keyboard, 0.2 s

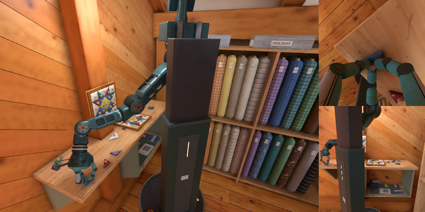R -336 609 496, 0 100 0, 0 0 100, 12, tips 0 -14 152, 12 7 152, -13 7 152. Base. Camera 635, 0 42 91, 100 -1 0

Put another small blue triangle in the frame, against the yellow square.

> x12 thumb 0 9 -4 index -10 -6 -7 middle 10 -6 -7
